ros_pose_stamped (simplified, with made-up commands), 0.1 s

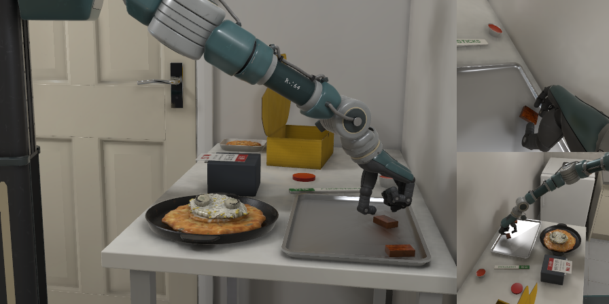R 661 -274 23, 0 -1 -100, 96 30 -1, 20, tips 17 22 106, 17 72 107, 6 43 74, -9 41 66, -21 39 59. Base. Camera 287 -1330 369, 7 98 -20, 100 -7 0
pose: {position: {x: 0.6608, y: -0.2743, z: 0.0233}, orientation: {x: 0.594, y: 0.805, z: -0.005, w: 0.001}}
gripper: {position: 0.0202}
thumb: {thumb_x: 0.0169, thumb_y: 0.0221, thumb_z: 0.1062}
index: {index_x: 0.0167, index_y: 0.0715, index_z: 0.1074}
middle: {middle_x: 0.0057, middle_y: 0.0431, middle_z: 0.0744}
ring: {ring_x: -0.0095, ring_y: 0.0405, ring_z: 0.0659}
little: {little_x: -0.0209, little_y: 0.0392, little_z: 0.0593}
base: {forward: 0.0000, left: 0.0000, turn_left: 0.000}

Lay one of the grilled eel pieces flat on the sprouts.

pose: {position: {x: 0.6635, y: -0.2748, z: 0.0134}, orientation: {x: 0.585, y: 0.811, z: -0.005, w: 0.001}}
index: {index_x: 0.0164, index_y: 0.0717, index_z: 0.1071}
middle: {middle_x: 0.0057, middle_y: 0.0431, middle_z: 0.0745}
ring: {ring_x: -0.0095, ring_y: 0.0405, ring_z: 0.0651}
little: {little_x: -0.0207, little_y: 0.0392, little_z: 0.0593}
